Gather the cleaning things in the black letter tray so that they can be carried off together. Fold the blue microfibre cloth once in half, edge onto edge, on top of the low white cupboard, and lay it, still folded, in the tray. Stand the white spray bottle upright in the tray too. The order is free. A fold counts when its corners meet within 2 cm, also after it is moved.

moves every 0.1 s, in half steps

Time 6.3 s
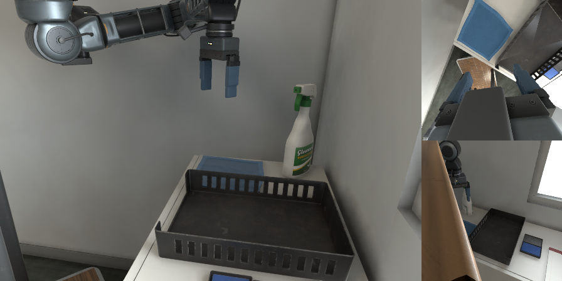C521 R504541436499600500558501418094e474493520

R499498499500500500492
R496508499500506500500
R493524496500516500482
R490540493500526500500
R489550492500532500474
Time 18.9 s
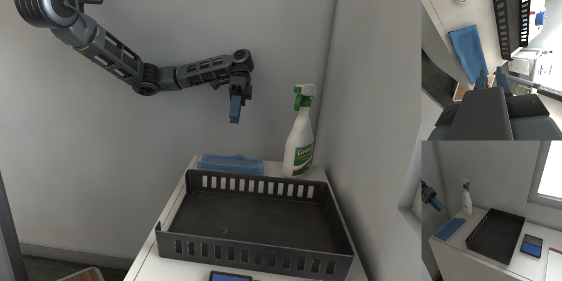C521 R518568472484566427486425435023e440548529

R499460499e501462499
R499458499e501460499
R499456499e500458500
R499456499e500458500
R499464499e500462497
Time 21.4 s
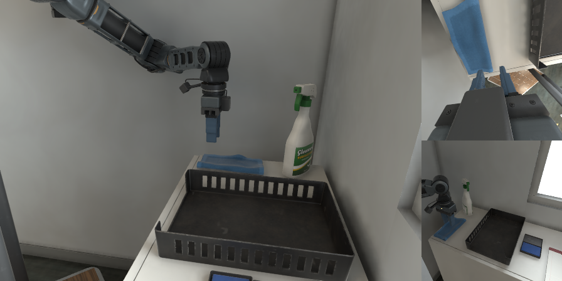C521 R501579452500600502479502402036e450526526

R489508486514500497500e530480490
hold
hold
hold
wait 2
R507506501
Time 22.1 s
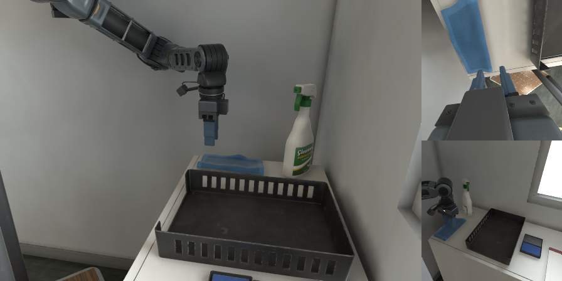C521 R500579450501600505479506402036e454524525

R521522504503500500500
R538542507506498500500
R554558511507498499500
R554566511506498497500
R540566508
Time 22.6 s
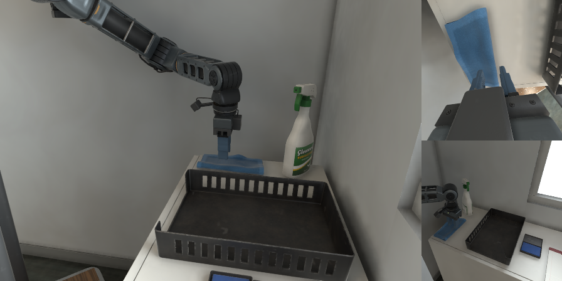C521 R511592453501600510480510402036e458525520

R521560507501500499500
R507542501
R501522499
R499506499
R497502500
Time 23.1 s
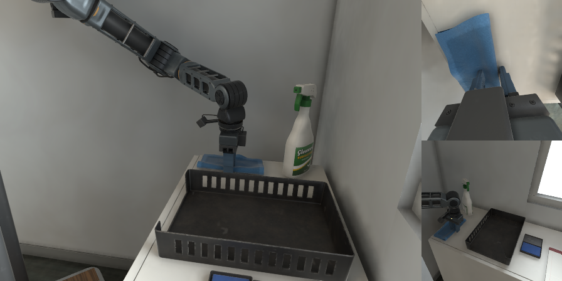C521 R514603454502599510480511403036e458527517

R497502500
hold
R499502499
R499502501500500500493
R499502504
R500502508500500500487
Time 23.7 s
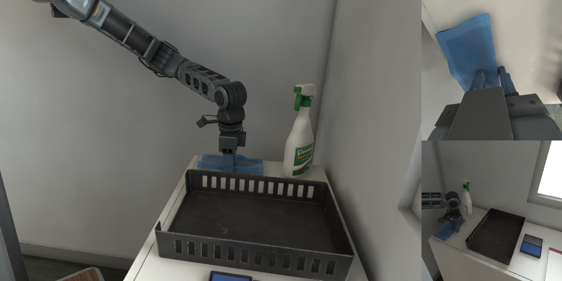C521 R514603454502599511480511403036e458527517

R501500510
R500500508500500500480
R499502507
R500502506500500500490
R500502506500500500492
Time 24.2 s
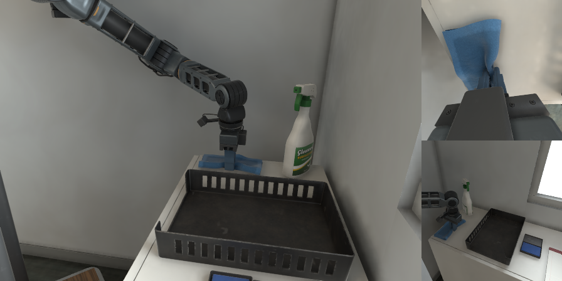C521 R515603457502599511480512403012e458526518

R499502504499500501494
R499502504
hold
hold
hold
R497482500496500501500
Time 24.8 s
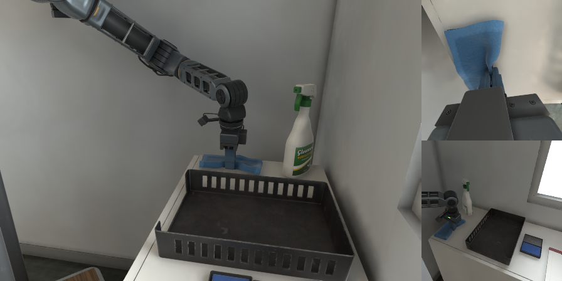C521 R515603457502599511480511403008e457526519

R497460497492500500500
R496440493489498500500
R496424487487498501500e497482517
R497414477489500503500e507478510
R497410469493500501500e520474500
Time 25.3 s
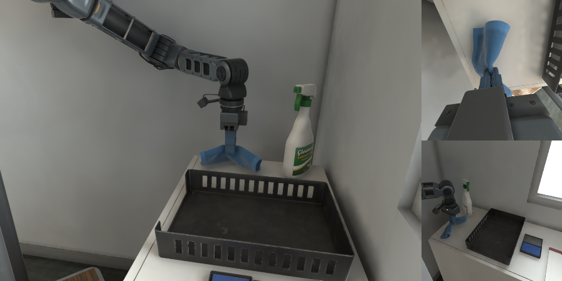C521 R514587455501600501481501402007e457521523

R500406460497498500500e531468491
R500404455e538466481
R498408448500498500500
R497418438
R494436424499498501500e555456456
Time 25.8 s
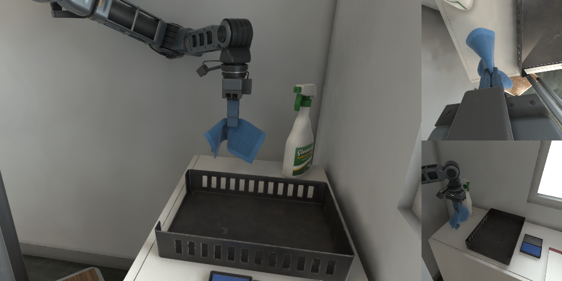C521 R515563442501600500482500402007e468512518

R491456410e559452446
R489476400e553472435
R488492398e545496423
R488504401e536506421
R489516405e529510422
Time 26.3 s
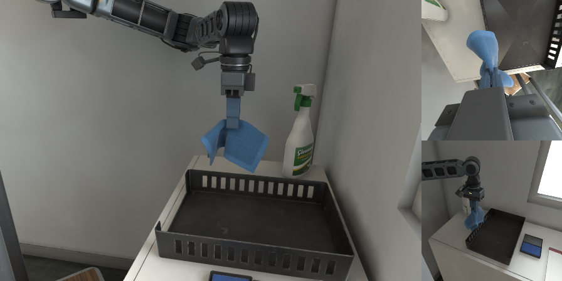C521 R513557418500600500483500401007e481506499

R490536419e518520433
R491554438e507530448
R491564455e498534459
R493568468e494534469
R493566468e493534470
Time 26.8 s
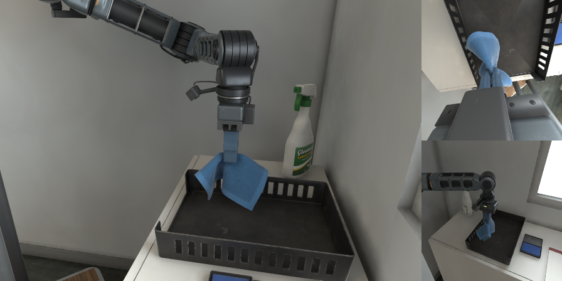C521 R511573400500600500483500401007e483513485

R493560465
R491552460
R490546456
R490542453
R491540452
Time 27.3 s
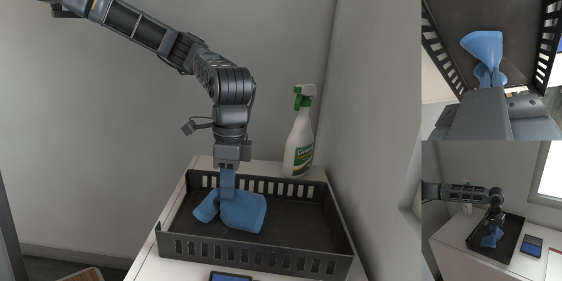C521 R509588389500600500483500401007e483519474

R491536452
R490532453
R490528453
R490524456e493516456
R491520460
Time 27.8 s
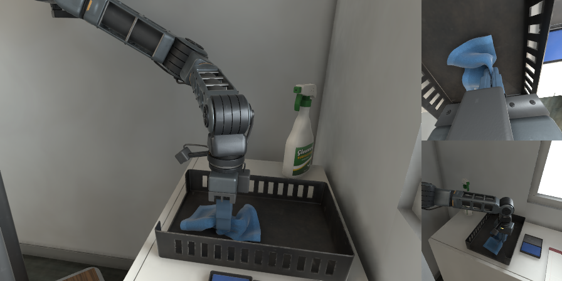C521 R507598376500600500483500401007e482523461

R493514468
R496506482
hold
R497498500
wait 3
R497498500500500500517
hold
hold
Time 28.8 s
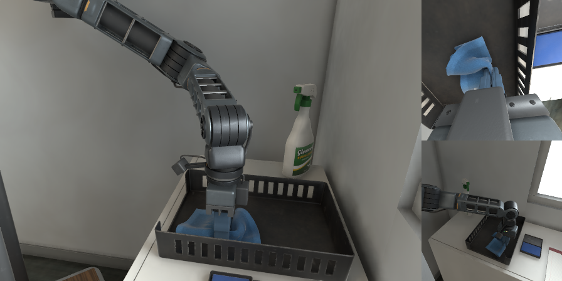C521 R506600372500600500483500401007e481524456

hold
hold
hold
hold
hold
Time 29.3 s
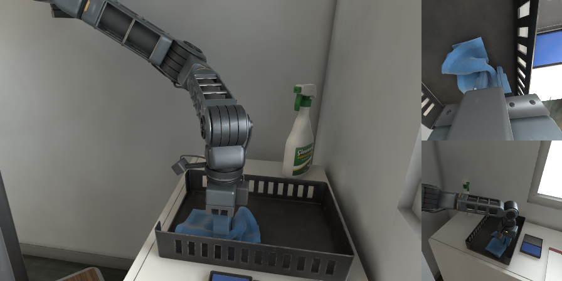C521 R506600372500600500483500401024e481524456

R499488501
R499472501
R496454501500500500509
R492438503
R486430509500500500521
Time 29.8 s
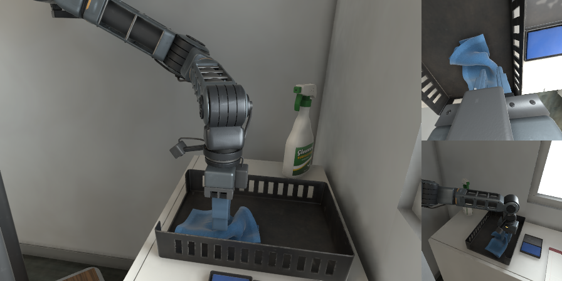C521 R505590372500600500483500401024e483520458

R477428514e509482525
R469432520500500500531e506488528
R468436521e506486531
R468438521500500500525e507484527
R466440520
